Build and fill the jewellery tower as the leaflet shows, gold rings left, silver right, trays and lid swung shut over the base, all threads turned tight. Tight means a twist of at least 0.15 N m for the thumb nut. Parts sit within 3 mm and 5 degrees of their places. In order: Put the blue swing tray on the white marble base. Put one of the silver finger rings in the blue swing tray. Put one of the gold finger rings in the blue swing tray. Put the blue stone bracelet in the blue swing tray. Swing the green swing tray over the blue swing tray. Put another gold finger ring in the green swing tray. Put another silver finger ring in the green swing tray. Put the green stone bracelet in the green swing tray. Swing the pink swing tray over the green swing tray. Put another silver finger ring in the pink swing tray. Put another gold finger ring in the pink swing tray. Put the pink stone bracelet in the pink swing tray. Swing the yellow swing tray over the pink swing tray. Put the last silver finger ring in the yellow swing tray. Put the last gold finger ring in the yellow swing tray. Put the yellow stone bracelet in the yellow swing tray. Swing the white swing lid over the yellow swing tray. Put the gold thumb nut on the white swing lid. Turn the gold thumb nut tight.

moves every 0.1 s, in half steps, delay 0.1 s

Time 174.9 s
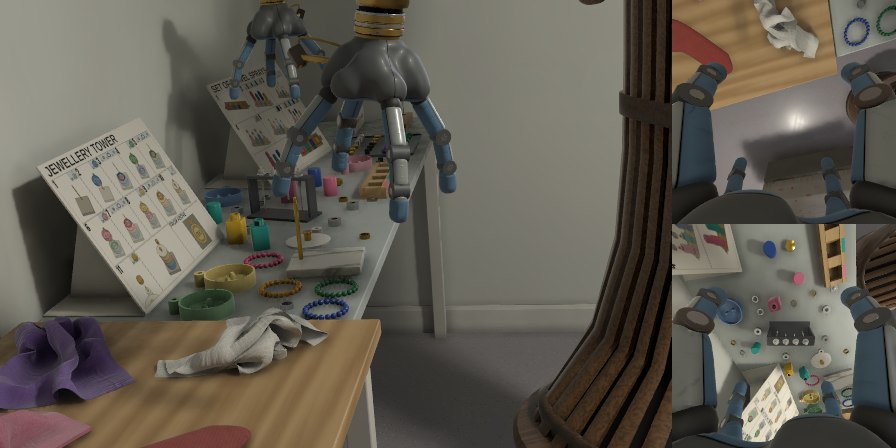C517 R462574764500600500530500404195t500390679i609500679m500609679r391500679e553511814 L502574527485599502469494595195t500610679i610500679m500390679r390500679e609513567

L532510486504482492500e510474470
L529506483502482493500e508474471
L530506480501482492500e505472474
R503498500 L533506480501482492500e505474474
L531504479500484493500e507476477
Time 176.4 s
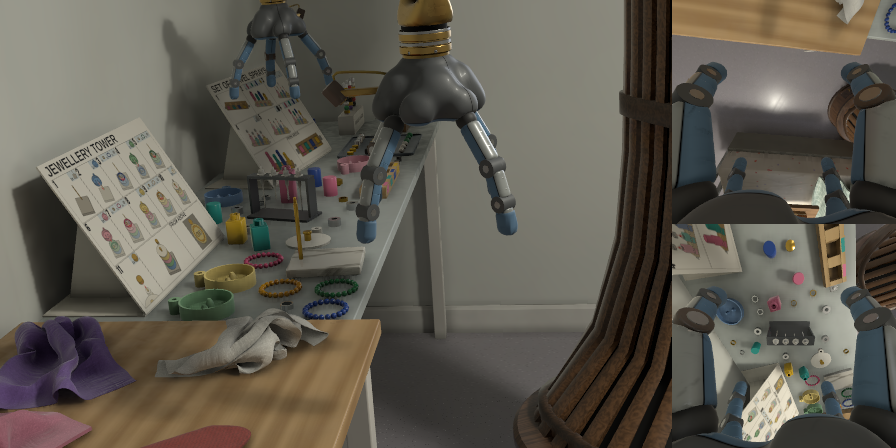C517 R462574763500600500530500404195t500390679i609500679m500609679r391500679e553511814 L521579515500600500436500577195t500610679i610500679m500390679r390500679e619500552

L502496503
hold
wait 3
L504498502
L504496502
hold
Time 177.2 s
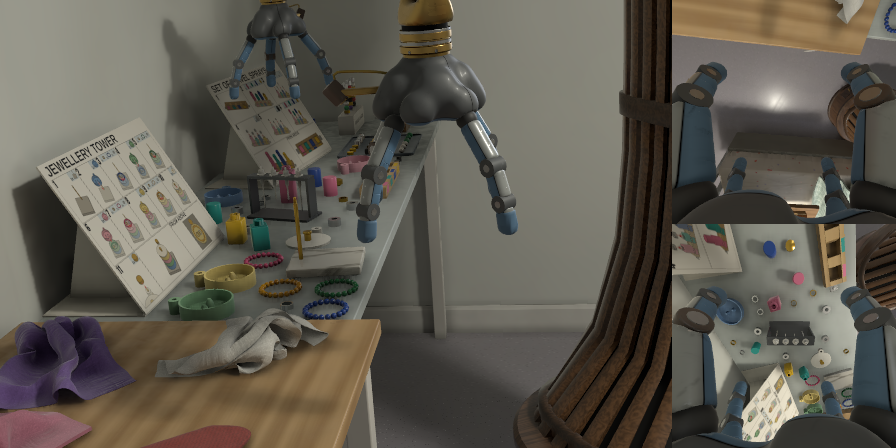C517 R462574764500600500530500404195t500390679i609500679m500609679r391500679e553511814 L521579515500600500436500577195t500610679i610500679m500390679r390500679e619500552

hold
hold
B501501499
B506505495
B512510488
B519516481
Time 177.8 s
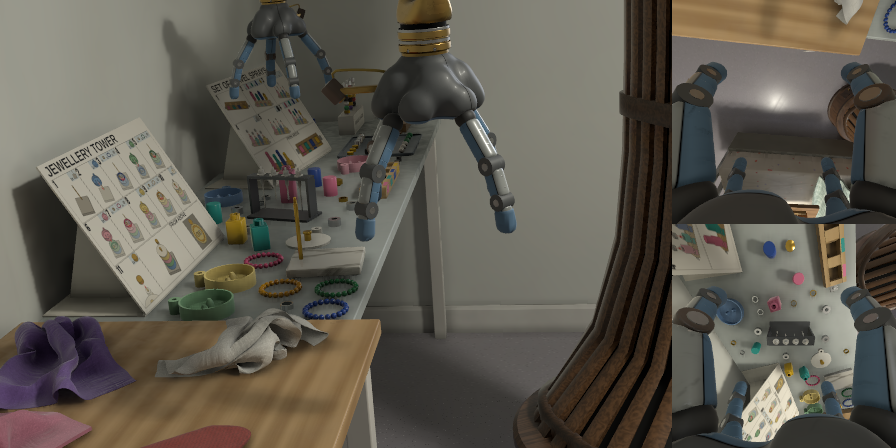C517 R462574764500600500529500404195t500390679i609500679m500609679r391500679e553511813 L519578515500600500437500578195t500610679i610500679m500390679r390500679e615500550

B526521476
B532526470
L500502497 B537529465
B540532462
B543534460
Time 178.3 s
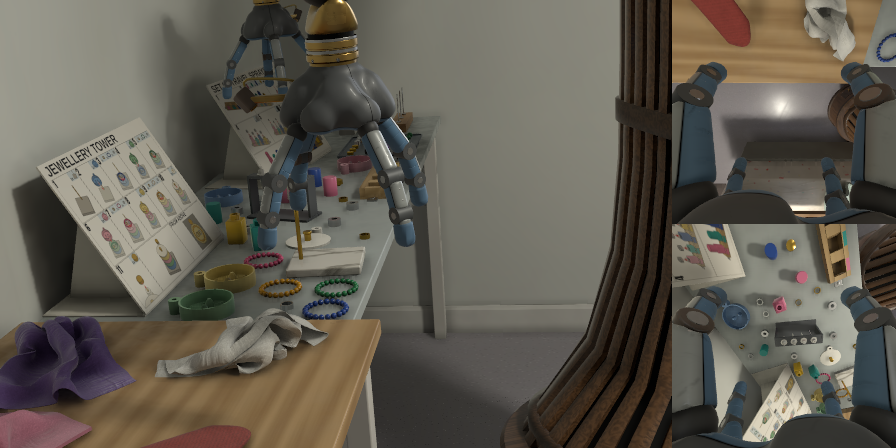C517 R456574767500600500518500402195t500390679i609500679m500609679r391500679e553511805 L486579513500600500446500584195t500610679i610500679m500390679r390500679e583500536

B545536457
B546536456
B545536457
B544535458
B542533460
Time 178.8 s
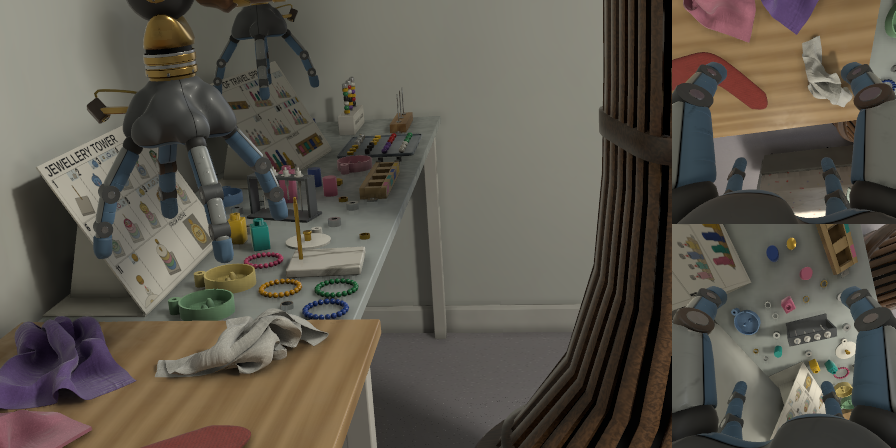C517 R451574771500600500503500400195t500390679i609500679m500609679r391500679e553511796 L443579516500600500459500591195t500610679i610500679m500390679r390500679e548500526

B538530464
B533526469
B527522474
B521518479
B514512485
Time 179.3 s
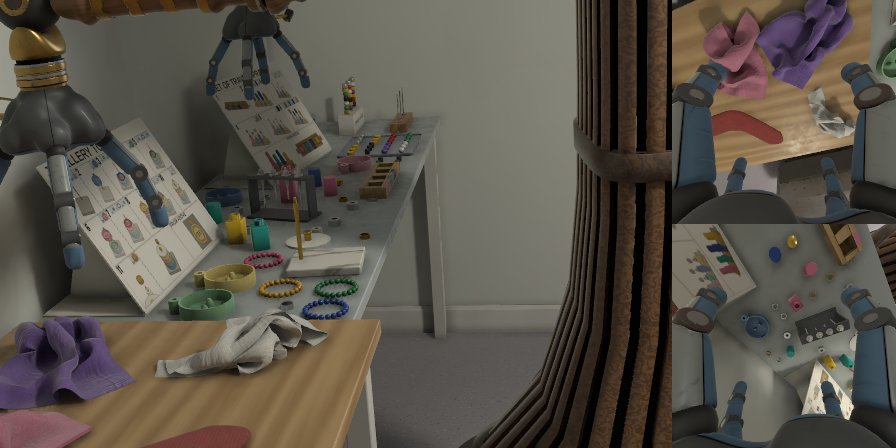C517 R447574776500600500490500400195t500390679i609500679m500609679r391500679e551511787 L406579523500600500471500596195t500610679i610500679m500390679r390500679e511500520

B508506492
hold
hold
hold
hold
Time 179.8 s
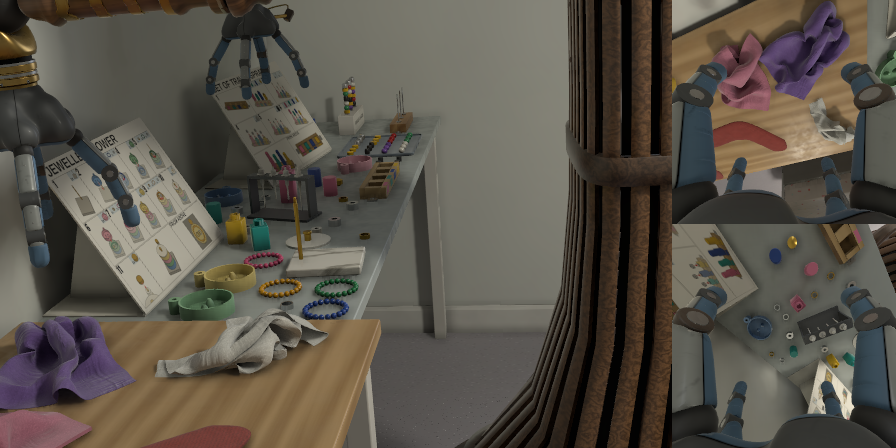C517 R446574777500600500488500401195t500390679i609500679m500609679r391500679e551511786 L399579526500600500473500596195t500610679i610500679m500390679r390500679e503500519

hold
hold
hold
hold
hold
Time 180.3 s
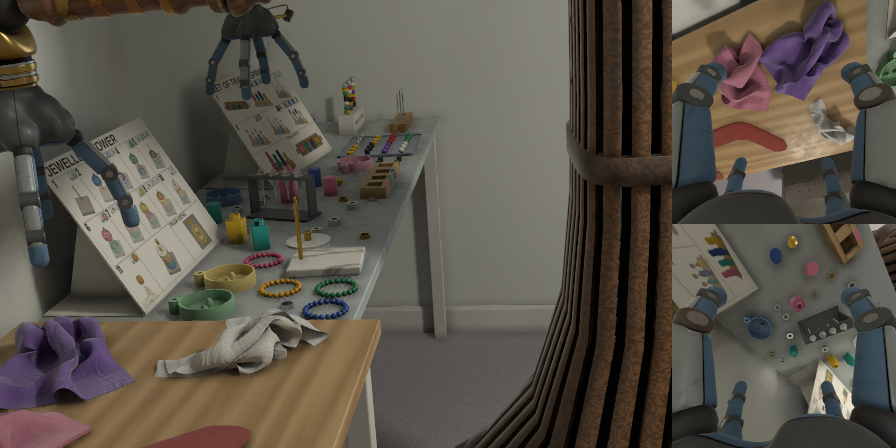C517 R446574777500600500488500401195t500390679i609500679m500609679r391500679e550511786 L398579526500600500473500596195t500610679i610500679m500390679r390500679e503500520

hold
R488498504500508500500t500505500i495500500m500495500r505500500 L511488514t500494500i494500500m500506500r506500500
R470498507500518500500t500511500i489500500m500489500r511500500 L520476530t500489500i489500500m500511500r511500500
R451498512500530500500t500511500i489500500m500489500r511500500 L530462550t500489500i488500500m500512500r512500500
R437498516501542502500t500509500i489500500m500489500r511500500 L540450565t500491500i489500500m500511500r511500500e519512495
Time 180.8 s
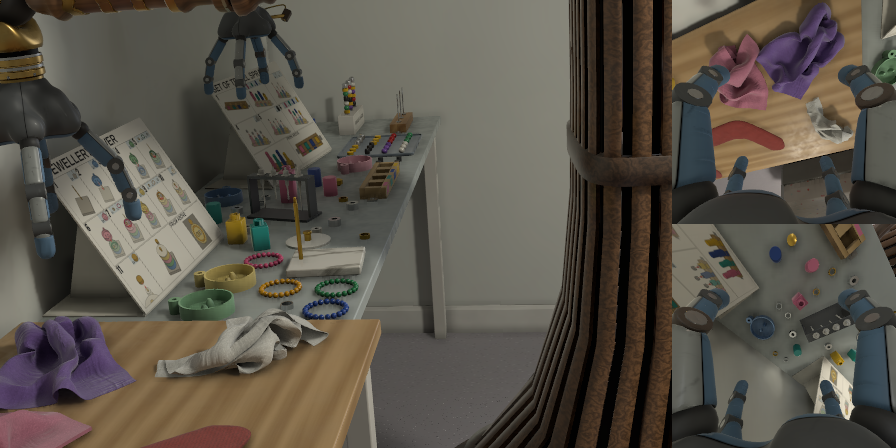C517 R443574778500600500481500402187t500396679i603500679m500603679r397500679e547511785 L400576529500600500473500596187t500603679i603500679m500397679r397500679e505501519

R423498518501548502500t500506500i489500500m500489500r511500500 L548442576t500494500i489500500m500511500r511500500e516510498
R422496519501550502500t500505500i489500500m500489500r511500500 L551440577t500495500i489500500m500511500r511500500e511510502
R432496517501544502500t500506500i489500500m500489500r511500500 L543450570t500494500i489500500m500511500r511500500e504508505
R448496514502534503500t500507500i490500500m500490500r510500500 L535460556t500493500i490500500m500510500r510500500
R464496509502522503500t500508500i496500500m500496500r504500500 L525472536t500492500i496500500m500504500r504500500
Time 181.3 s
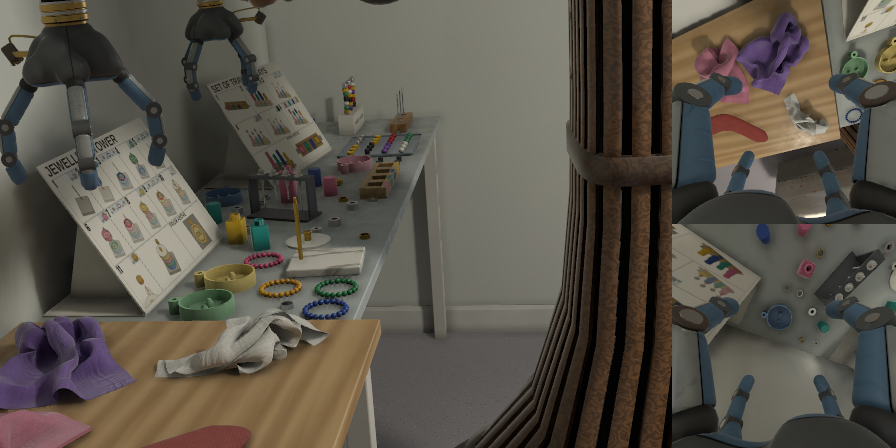C517 R424574782501600499442500418158t500409679i586500679m500586679r414500679e528504780 L411562548499600499473500596157t500591679i586500679m500414679r414500679e512506518

R481496505501512502500t500508500i496500500m500496500r504500500 L517482522t500492500i496500500m500504500r504500500
R492496503501506502500t500499500i499500500m500499500r501500500 Lt500501500i496500500m500504500r504500500
Rt500504500i487500499m500487499r513500499 L505496504t500492500i481500499m500519499r519500499
Rt500501500i499500500m500499500r501500500 L503498500t500498500i499500500m500501500r501500500
Rt500504500i498500500m500498500r502500500 Lt500493500i497500500m500503500r503500500
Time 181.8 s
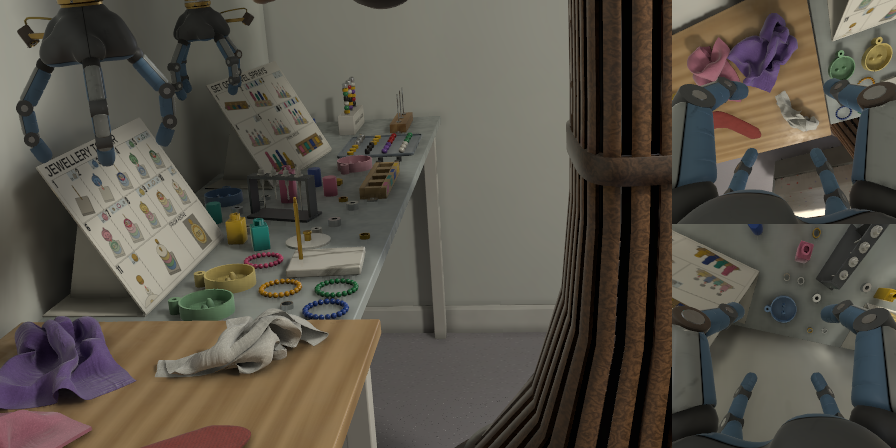C517 R418574784501600500433500426142t500416679i578500679m500578679r422500679e522502778 L415558554500600500473500596138t500583679i574500679m500426679r426500679e512507519

Rt500503500i505500500m500505500r495500500 Lt500499500i509500500m500491500r491500500
hold
hold
R504496499
hold
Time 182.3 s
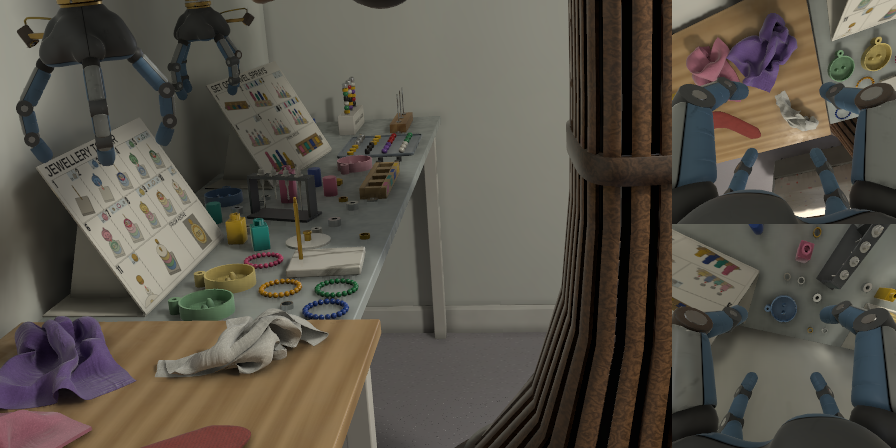C517 R418574784500600500433500426138t500421679i578500679m500578679r422500679e523502778 L415558554500600500473500596136t500578679i578500679m500422679r422500679e512507519

hold
hold
R503502500 L503500500
R503508500e493504500 L503508500e491504502
R503518500e493516500 L503518500e491516502
R503528500e493528498 L502528499e491528502
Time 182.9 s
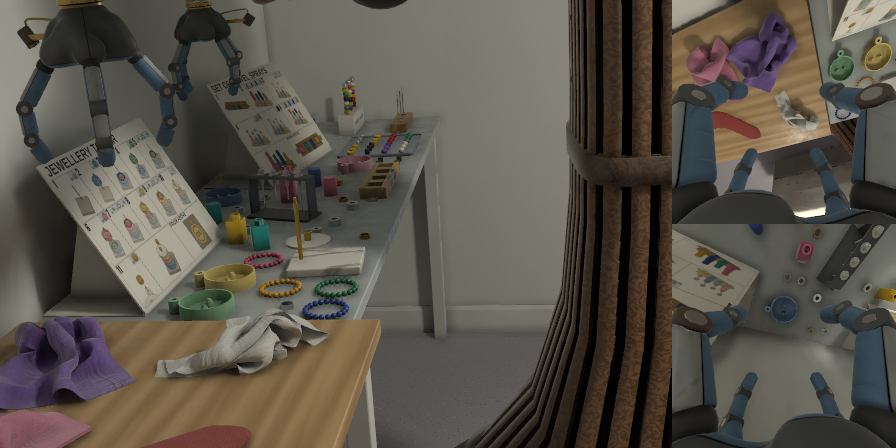C517 R418574784500600500433500426138t500421679i578500679m500578679r422500679e523503779 L415559554500600500473500596137t500578679i578500679m500422679r422500679e512507519

R502536499e492536496 L502536499e492536503
R502546499e492540496 L503546500e494542505
R502552499e492542493 L503554500e495546506
R503546500e494540495 L503548500e494542505
R503544500e493540498 L503544500e494540505
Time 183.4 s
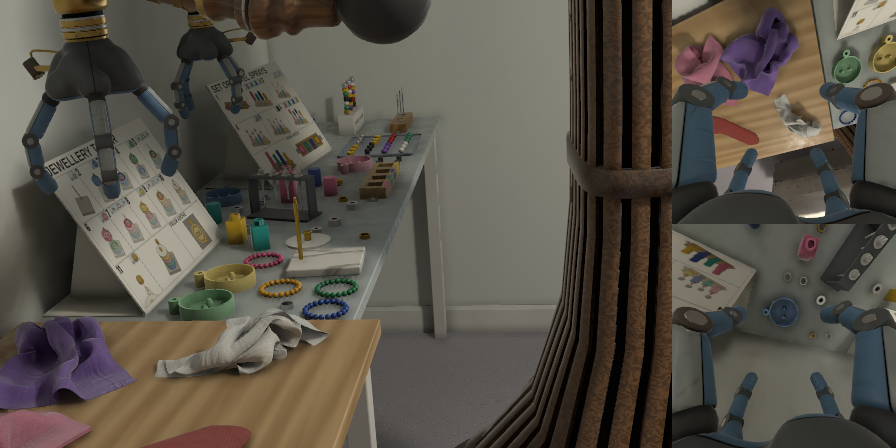C517 R418587784500600500433500426138t500421679i578500679m500578679r422500679e523516778 L415572554500600500473500596137t500578679i578500679m500422679r422500679e512520519

R503540500e493540498 L503540500e492540503
R504540499e493540498 L503542500e492542503
R503540500e493540498 L503540500e492540503
R503542500e492540496 L503542500e492540503
R502540499e493538498 L503538500e494540502
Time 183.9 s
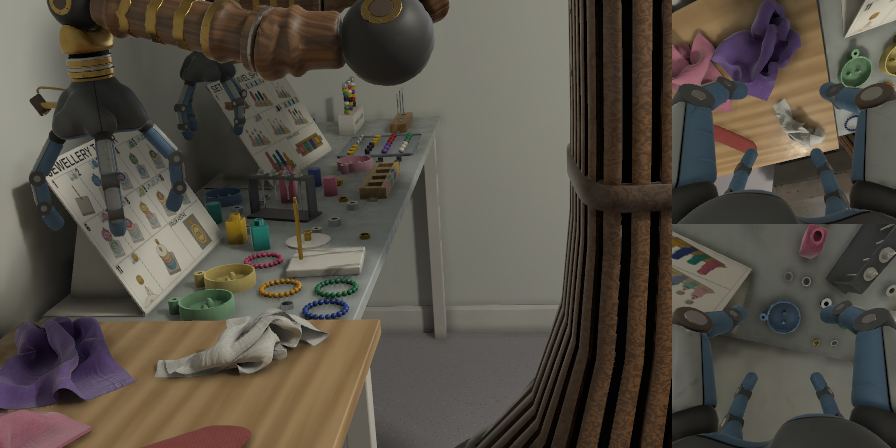C517 R418599784500600500433500426138t500421679i578500679m500578679r422500679e523528778 L415584554500600500473500596137t500578679i578500679m500422679r422500679e512532519

R502540499e493538498 L502538499e492540503
R503540500e493540498 L502540499e492540503
R503544500e494542495 L503544500e495542504
R503542500e493540498 L503544500e495540504
R502538499e493538498 L503540500e494538502
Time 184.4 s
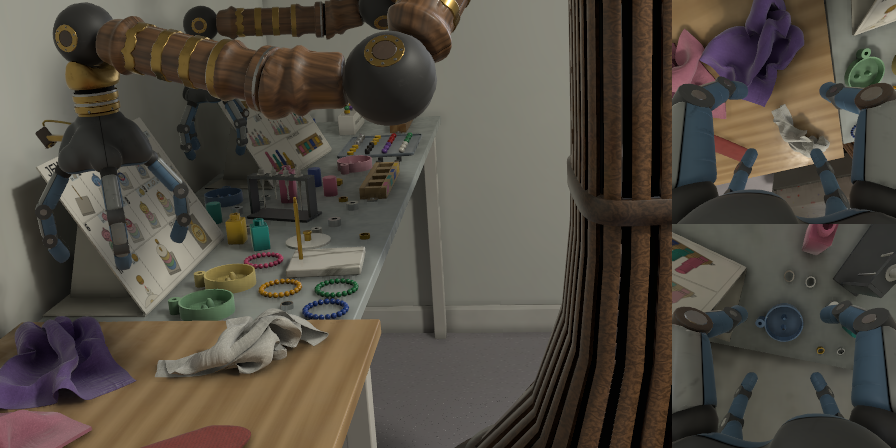C517 R418610784500600500433500426138t500421679i578500679m500578679r422500679e523537778 L415594554500600500473500596137t500578679i578500679m500422679r422500679e512542519

R503538500e493538498 L503538500e494538502
R503540500e493538498 L503538500e494540502
R503542500e493540498 L502542499e494542505
R502540499e493540498 L502540499e492540503
R502536499e493538498 L503536500e493538500
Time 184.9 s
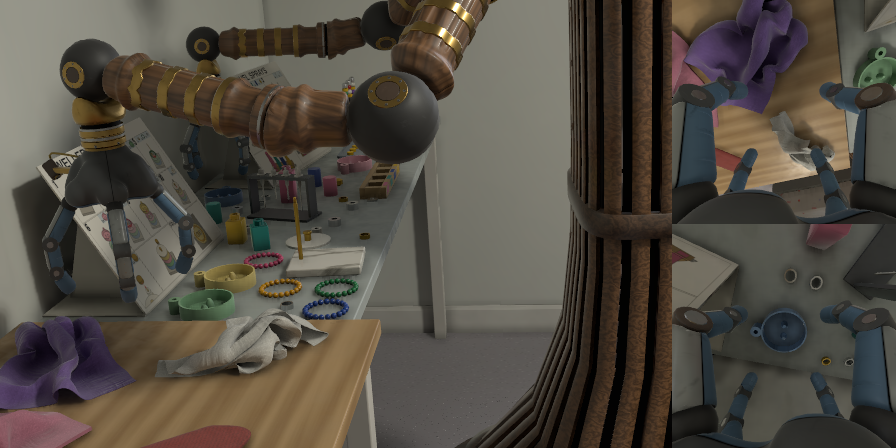C517 R418622784500600500433500426138t500421679i578500679m500578679r422500679e523549778 L415606554500600500473500596137t500578679i578500679m500422679r422500679e512553519

R503528500e493536500 L503528500e492534499
R503518500e494524499 L503518500e493524500
Re493510498 L502508499e492510503
R502500499
hold
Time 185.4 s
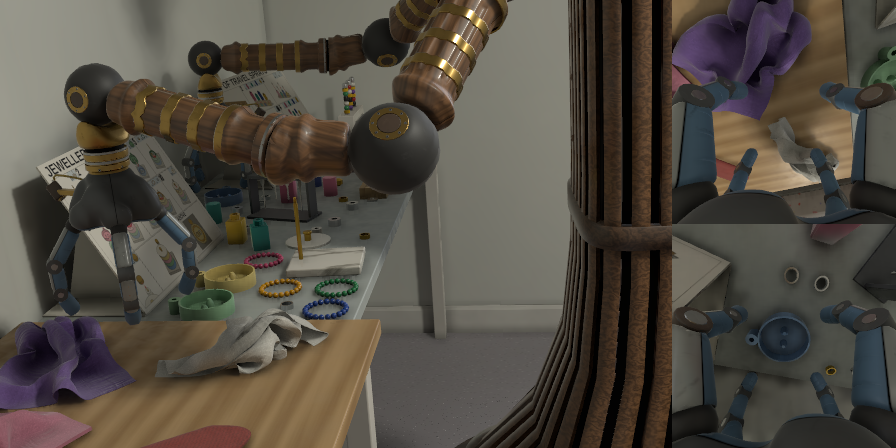C517 R418628784500600500433500426138t500421679i578500679m500578679r422500679e523557779 L415613554500600500473500596137t500578679i578500679m500422679r422500679e512561518

hold
hold
R500518500501508502500t500504500i496500500m500496500r504500500
R500538500501514502500t500510500i490500500m500490500r510500500
R502542499500510500500t500511500i488500500m500488500r512500500
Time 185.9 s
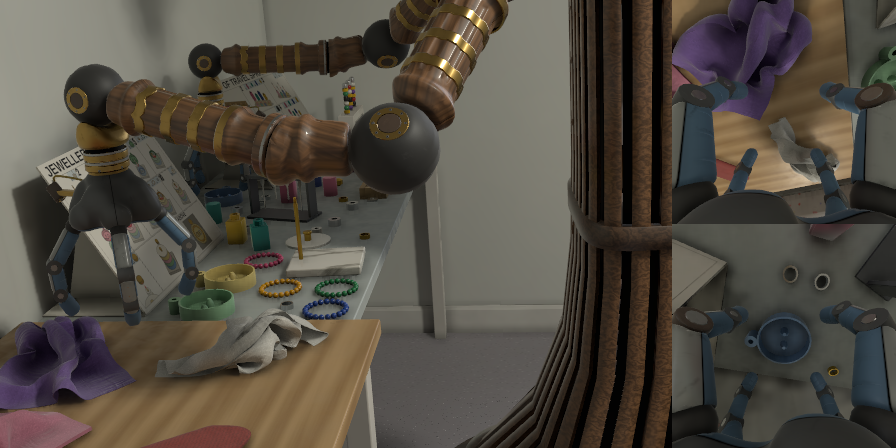C517 R418631784500600500430500428134t500423679i577500679m500577679r423500679e523558778 L415613554500600500473500596137t500578679i578500679m500422679r422500679e512561518

R502536499t500511499i488500500m500488500r512500500
R502526499t500511500i488500500m500488500r512500500
R503514500t500512500i488500500m500488500r512500500
R503504500t500512500i488500500m500488500r512500500
Rt500503499i496500499m500495499r505500499
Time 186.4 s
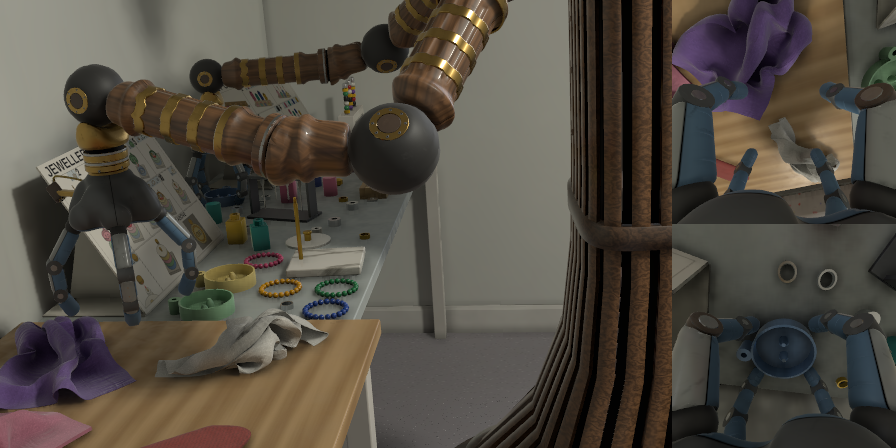C517 R418639784500600500428500430096t500443679i558500679m500558679r442500679e522560775 L415613554500600500473500596137t500578679i578500679m500422679r422500679e512561518

Rt500512497i483500496m500483496r517500496
Rt500522493i469500489m500469489r531500489
Rt500529490i460500484m500461484r539500484
R503494500
R503486500t500527490
R505472494500498500500
